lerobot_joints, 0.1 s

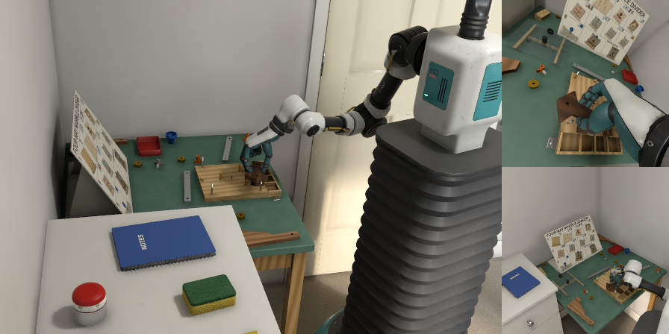R joints -10 27 121 6 -76 47, 396 -354 96, 6 10 -99, 86 -52 0, 24, tips 15 25 124, 24 64 125, 6 65 125, -10 42 56, -22 42 51. Torso joints 391. Base. Camera 1210 987 978, -45 -75 -49, -87 48 6
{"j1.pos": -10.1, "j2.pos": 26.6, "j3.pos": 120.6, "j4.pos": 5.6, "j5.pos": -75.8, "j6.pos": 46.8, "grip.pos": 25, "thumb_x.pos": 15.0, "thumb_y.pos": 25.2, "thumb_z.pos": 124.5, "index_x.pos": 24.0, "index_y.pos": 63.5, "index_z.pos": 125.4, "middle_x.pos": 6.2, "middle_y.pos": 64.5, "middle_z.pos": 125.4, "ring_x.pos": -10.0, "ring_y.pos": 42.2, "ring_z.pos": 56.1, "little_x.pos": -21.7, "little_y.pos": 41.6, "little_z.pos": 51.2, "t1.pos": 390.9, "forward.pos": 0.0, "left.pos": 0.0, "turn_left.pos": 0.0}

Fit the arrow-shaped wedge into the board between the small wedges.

{"j1.pos": -5.2, "j2.pos": 20.0, "j3.pos": 116.0, "j4.pos": -8.7, "j5.pos": -85.4, "j6.pos": 61.1, "grip.pos": 9, "thumb_x.pos": 16.1, "thumb_y.pos": 34.5, "thumb_z.pos": 122.5, "index_x.pos": 23.0, "index_y.pos": 58.6, "index_z.pos": 124.5, "middle_x.pos": 5.6, "middle_y.pos": 60.6, "middle_z.pos": 124.3, "ring_x.pos": -10.4, "ring_y.pos": 41.7, "ring_z.pos": 56.5, "little_x.pos": -21.0, "little_y.pos": 40.8, "little_z.pos": 52.0, "t1.pos": 390.9, "forward.pos": -0.1, "left.pos": 0.0, "turn_left.pos": 0.0}
